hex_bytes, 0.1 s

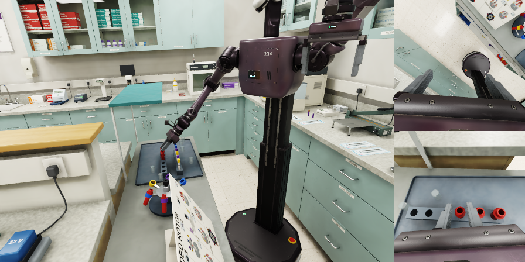R -242 572 1205, -68 70 -21, -29 0 96, 30. L 353 75 601, 0 100 0, -72 0 70, 110. Base. Camera 684, -2 36 93, 100 5 0

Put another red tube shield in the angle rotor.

7C080283E800800800BB3800800800800800800000800800800
